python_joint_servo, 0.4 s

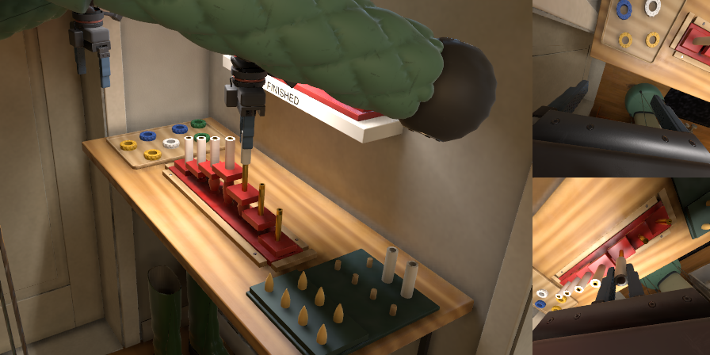R joints 62 41 -85 110 -115 84 -70, 668 -111 196, 0 0 -100, -64 -77 0, 19. L joints 17 42 -20 114 48 -110 23, 650 358 222, 0 0 -100, -17 -99 0, 110. Torso joints 924. Base. Camera -169 -800 684, 71 53 -47, 62 -78 5
right.servo_j([1.084, 0.708, -1.488, 1.921, -2.004, 1.470, -1.228])
right.gripper.move(0.019)
left.servo_j([0.296, 0.726, -0.353, 1.993, 0.831, -1.918, 0.400])
left.gripper.move(0.110)
torso.move(0.924)
base.move(0.000, 0.000, 0.000)

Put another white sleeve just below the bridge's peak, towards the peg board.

right.servo_j([1.040, 0.689, -1.518, 1.866, -2.057, 1.422, -1.242])
right.gripper.move(0.017)
